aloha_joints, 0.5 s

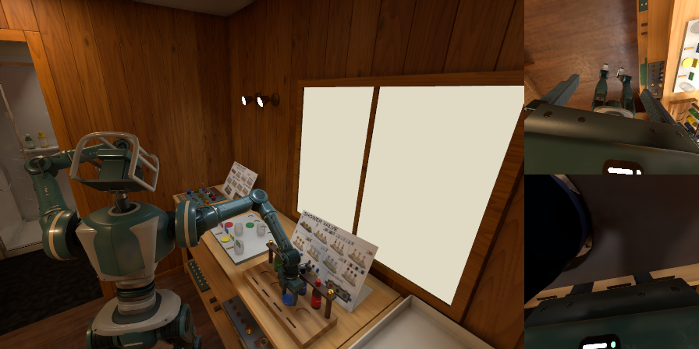R joints 97 59 112 103 -87 -62 -98, -54 -603 53, 0 0 -100, -91 -42 0, 56. L joints 136 30 -104 94 -50 98 -119, 400 116 435, 0 0 -100, 0 -100 0, 110. Torso joints 467. Base. Camera -795 -366 893, 93 -15 -34, -16 -99 0
[2.379, 0.528, -1.822, 1.641, -0.874, 1.708, -2.069, 1.00, 1.699, 1.038, 1.948, 1.801, -1.526, -1.086, -1.702, 0.51, 0.467, 0.000, 0.000, 0.000]

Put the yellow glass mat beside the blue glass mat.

[2.379, 0.529, -1.823, 1.641, -0.874, 1.707, -2.069, 1.00, 1.706, 1.017, 1.920, 1.823, -1.523, -1.109, -1.705, 0.66, 0.467, 0.000, 0.000, 0.000]
